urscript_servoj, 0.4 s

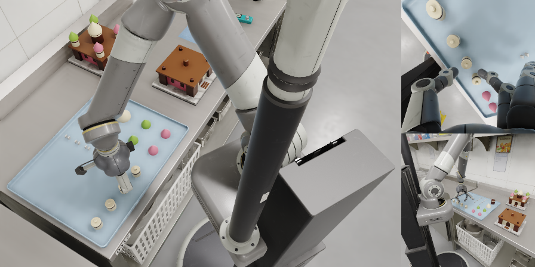R joints -16 36 43 128 -57 39 83, 307 332 79, 0 -1 -100, 100 2 0, 43, tips 0 -34 176, 30 122 159, 0 32 178, -30 122 160. Torso joints 890. Base. Camera -227 360 1031, 49 -28 -83, -49 -87 1
servoj([-0.2749, 0.6306, 0.7422, 2.2302, -0.9941, 0.6755, 1.4552])
rq_move(184)
set_thumb([0.000, -0.034, 0.176])
set_index([0.030, 0.122, 0.159])
set_middle([0.000, 0.032, 0.178])
set_ring([-0.030, 0.122, 0.160])
set_torso([0.890])
set_base([0.000, 0.000, 0.0000])

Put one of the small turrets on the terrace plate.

servoj([-0.2976, 0.6423, 0.7294, 2.2364, -1.0213, 0.6461, 1.4896])
set_index([0.030, 0.126, 0.156])
set_ring([-0.030, 0.126, 0.156])
set_base([0.000, 0.000, 0.0005])
